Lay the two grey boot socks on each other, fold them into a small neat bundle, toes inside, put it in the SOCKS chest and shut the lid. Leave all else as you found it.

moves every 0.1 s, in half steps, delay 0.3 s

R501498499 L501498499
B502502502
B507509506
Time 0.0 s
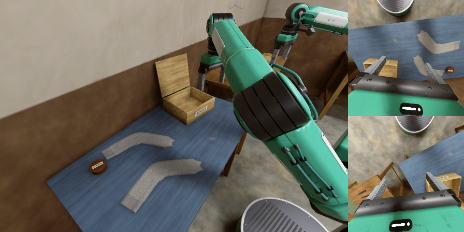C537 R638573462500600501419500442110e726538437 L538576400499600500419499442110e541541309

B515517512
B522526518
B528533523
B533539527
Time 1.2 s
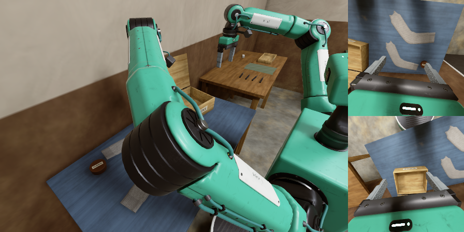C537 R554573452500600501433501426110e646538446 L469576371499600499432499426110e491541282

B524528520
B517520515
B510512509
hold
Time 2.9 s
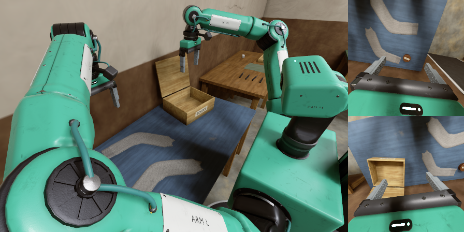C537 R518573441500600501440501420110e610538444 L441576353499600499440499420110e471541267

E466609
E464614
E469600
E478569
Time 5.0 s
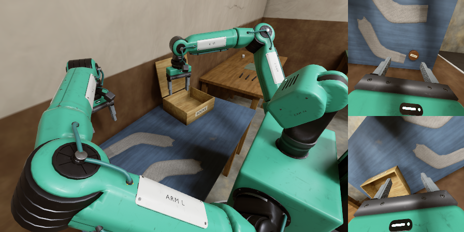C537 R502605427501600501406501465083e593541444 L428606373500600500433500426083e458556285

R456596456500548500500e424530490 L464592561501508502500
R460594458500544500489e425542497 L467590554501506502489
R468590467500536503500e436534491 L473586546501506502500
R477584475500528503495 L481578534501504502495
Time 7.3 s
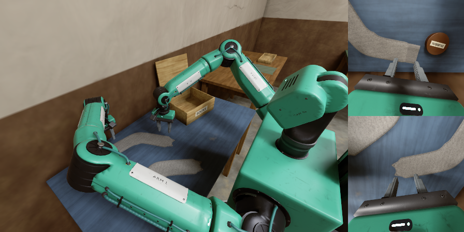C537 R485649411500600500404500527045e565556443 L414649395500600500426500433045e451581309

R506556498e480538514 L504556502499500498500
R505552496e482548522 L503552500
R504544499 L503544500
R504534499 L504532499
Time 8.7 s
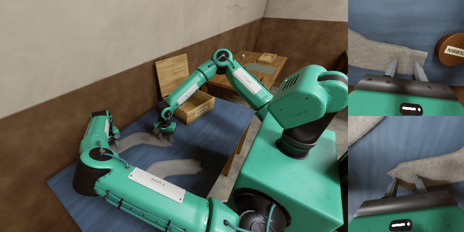C537 R486668410500600500403500526045e559567447 L415668396500600500425500434045e449591311

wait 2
R503502500
R500504500
R497504500 L504504502
R494504502500500500490 L508504504500500500490
R493504504500500500490 L511506507500500500490
R491504502500500500490 L511504507500500500490
R490504503500500500490 L512504508502500499490
R490504503500500500490 L512504508502502499490
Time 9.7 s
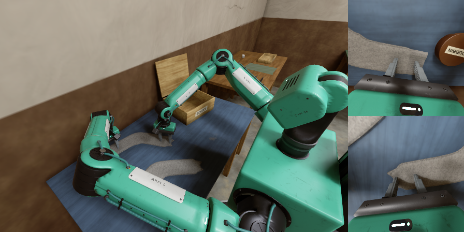C537 R485668410499600500403499526034e559568446 L415668397500600500425500434035e449591312

R491504502500500500490 L511504507500502500490
R491504502500500500490 L511506507500500500490
R494504502500500500490 L507504505499500498492
R498504501500500500493 L505504503499500498493
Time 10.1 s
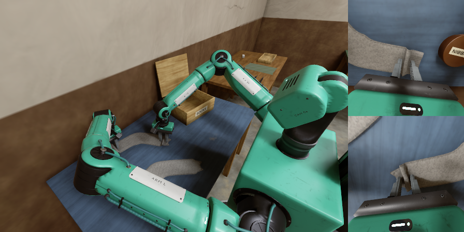C537 R483668411499600500403499526024e557569446 L417668398500600500425500434016e449591313

R498504501500500500495 L505506503
hold
hold
hold
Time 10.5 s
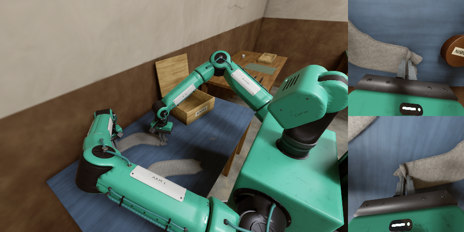C537 R481668411499600500403499526004e557569446 L418668399500600500425500434005e449591314

R500492500 L503492500
R500478500 L504478499
R503460497 L506460495
R508446494500498500500 L508444491
R513438487 L513436484501498502500
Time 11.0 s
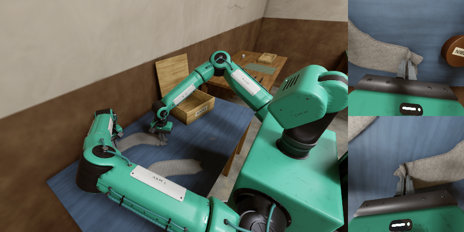C537 R481667412500600500403500526004e557569446 L418667399500600499425500434005e450590313

R514436483500498500500 L515436477500496500500
R517436480499496498500e518470493 L518434472500496500500
R517436480500496500500e518470490 L521436469500496500500
R516442482500496500500e518476493 L520444471500496500500e507466474
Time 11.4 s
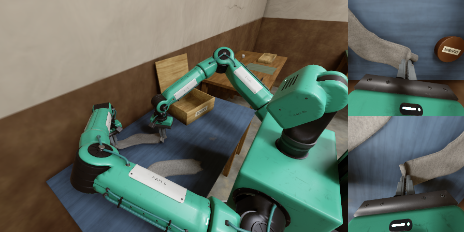C537 R483656410500600501403499525004e562563445 L420655397500600500426500433005e450583308

R514456486e512484495 L516456479
R509476492500498500500 L510474490499498498500
hold
hold
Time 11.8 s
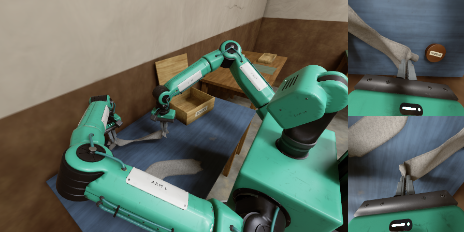C537 R486643406500600500402500522004e566556444 L424642390500600500428500431005e451574301

hold
hold
hold
L502498499
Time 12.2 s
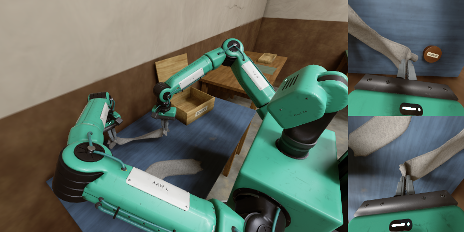C537 R486641405500600500402500521004e567556443 L424641390501600499428500430005e451574301

hold
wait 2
R516494484500496500500 L518494478501496502500
R530490467500492500500 L536490452501492502500
R541486453500488500500 L551486430500488500500
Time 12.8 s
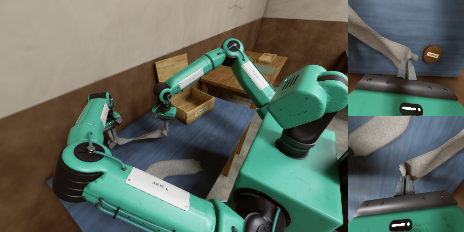C537 R486641405500600501402500521004e567556443 L424641390501600499428500430005e451574301

R546488446500486500500 L557488419500486500500e502476421
R549494444497486500500 L562494415500484500500e507478414
R552500444497486500500e505486491 L565500412499484498500e508484413
R552506444500486500500 L565508412499484498500e508492416
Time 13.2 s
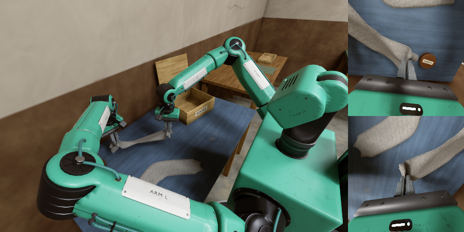C537 R493639397500600501401500514004e569552443 L432639378500600500433500425005e451569284

R548514445500486500500 L562514415499484498500e509500420
R543524449499488498500 L557524422499486498500
R537530454499490498500 L550532432499490498500e495536437
R531538462500492500500 L540538448500492500500e490542451
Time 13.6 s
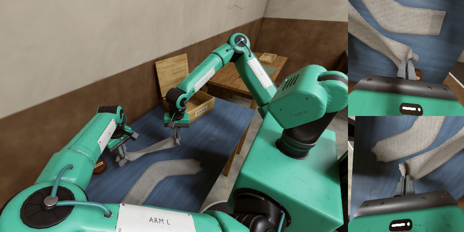C537 R504640385499600500400499504004e570549440 L446640359499600500443500418005e453566265

R524544467500494500500 L531544459500494500500e495530465
R522546474 L524546467
R518546478 L518544475e490534482
R513542481 L513542481e487544487
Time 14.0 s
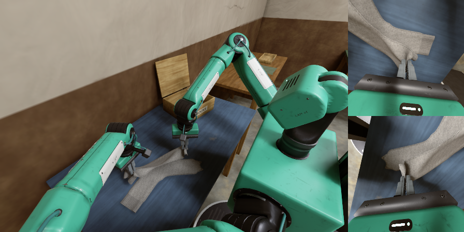C537 R511648375500600500400500496004e565549436 L455648345499600501449500414005e452573253

R510540484 L513540484
R507536486 L514534491
R501530489 L514528501
R495526494 L515526509
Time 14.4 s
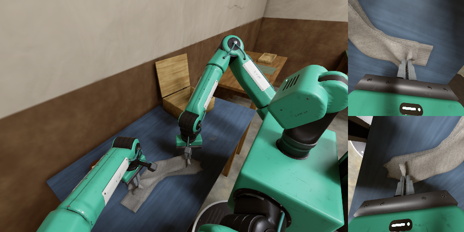C537 R514658370500600500400500496004e559552433 L458658340500600500450500413005e450581249

R492522496 L513522513
R493518498e484508490 L512518511
R496512498 L508512506
R502506499 L503506500
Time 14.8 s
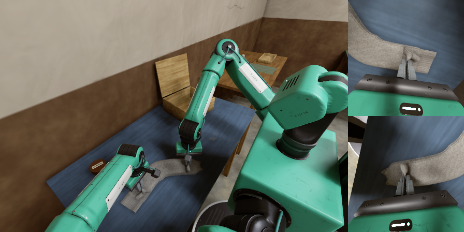C537 R513665368500600500400500496004e554555431 L461665340500600501450500414004e448583252

R508504501500500500503 L499504496
R513502503 L497504490
R517500502500500500512 L493504482499500498513
R521500501 L491504476
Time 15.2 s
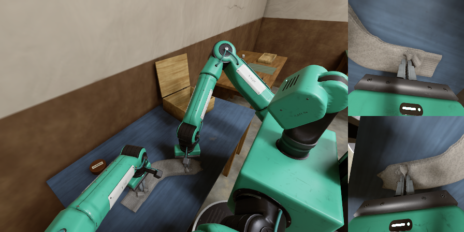C537 R513668368500600499400500496004e553555429 L462667341499600501450500414005e448583253

R523500502500500500512 L490504475500500500523
R523500502 L488502476
R521498501500500500512 L489500478498500501514
R520494502 L492496481
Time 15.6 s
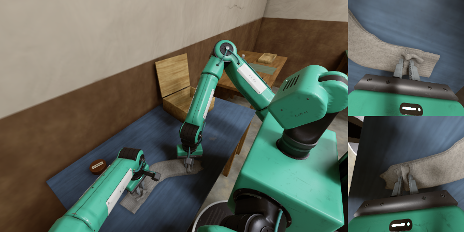C537 R517668368500600499400500496029e554554430 L459667337500600501450501414032e449585248

R514490501500500500509 L494490487500500500510
R508486501 L496486493
R503484500 L502484499500500500497
R500488500 L507488505
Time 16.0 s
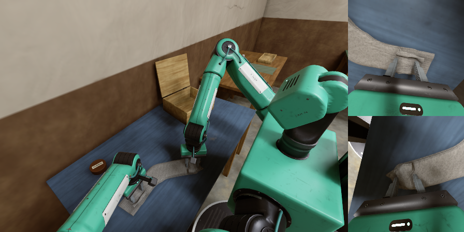C537 R520667368500600499400500496049e556552431 L457667333500600501450500414054e450586243

R496496501500500500497 L508496509498500501495
R496506501 L506504508
R497512500 L504510505
R500512500 L503512500
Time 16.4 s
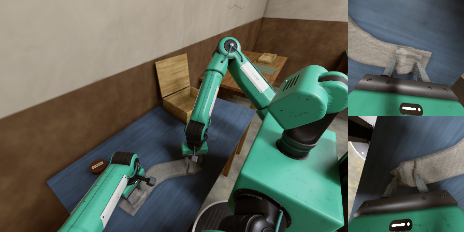C537 R520665368500600499400500496046e557552431 L457665334500600500450500414047e450586243

R503512500 L503510500
L503506500
L503502500
hold
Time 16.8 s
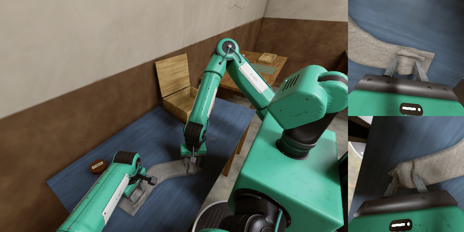C537 R519667368500600500400500496047e555553431 L458667334500600500450500414047e450586245

hold
hold
R502492499 L503494500
R500486500 L504486502
R498484501 L504482505
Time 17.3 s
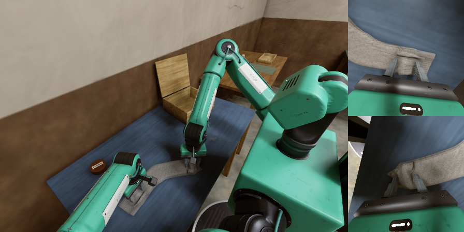C537 R519667368500600500400500495047e555553431 L458667334500600500450500414047e450586245

R497486500500500500495 L504484505500500500496
R496494501 L505494506
R494504499500500500487 L505502506500500500494
R497512500 L505508503
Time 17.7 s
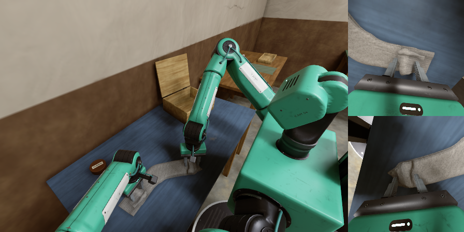C537 R519665368500600500400500495047e557553431 L458665335500600500450500414045e450586245

R500514500e489504493 L504512502
R503510500 L503510500
R504506499 L502508499
R507504499 L499504496
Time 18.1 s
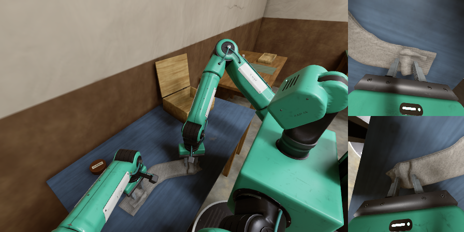C537 R517667368501600499400501495034e555553430 L459667336500600500450500414039e449586246

R508502501500500500507 L499502493500500500509
R508500501 L498502491
R508500501500500500506 L498500491500500500509
R508500501 L496500493
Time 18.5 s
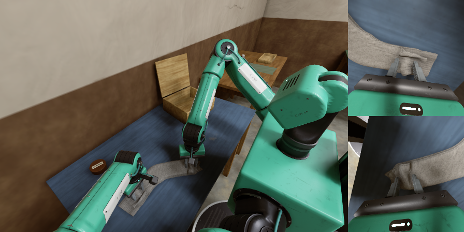C537 R518668368500600500400500495041e554553430 L458667335500600501450500414048e449587245

R508498501500500500506 L496498493500500500508
R508492501 L499494493
R506488501500500500503 L501488494500500500506
R503484500 L500484497
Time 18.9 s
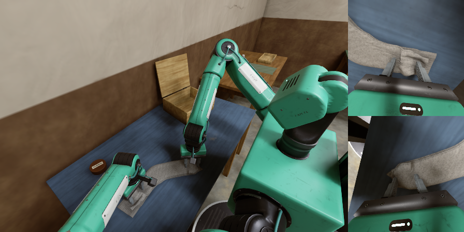C537 R519668368500600499400500495053e555553430 L457667333500600501450501414064e450587243

R500484500 L502484499498500501493
R498490501
R498500501500500500491 L503496500500500500482
R497508500 L501504502
